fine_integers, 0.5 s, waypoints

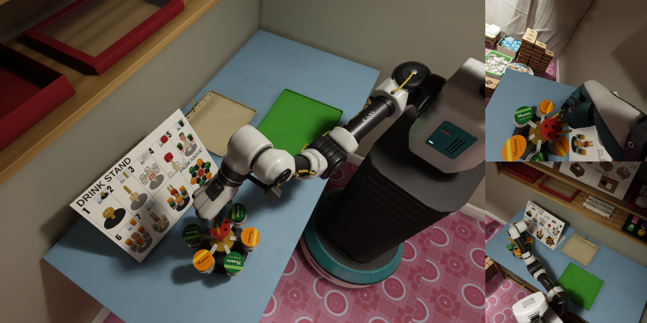R 697 -281 1093, 7 6 -100, 99 -12 6, 0, tips 16 39 125, 17 55 126, 6 44 66, -10 42 59, -22 40 54. Base. Camera 819 -67 1745, -37 -38 -84, -72 69 0
69738,-28097,109256,23483,20774,1424,0,1563,3892,12451,1655,5513,12584,646,4390,6650,-977,4201,5911,-2163,4026,5360,0,0,0

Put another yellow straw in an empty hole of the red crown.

69751,-27841,108054,23536,20814,1422,0,1759,4527,12257,1741,4879,12372,641,4385,6677,-988,4076,6024,-2128,3980,5440,-17,-48,5
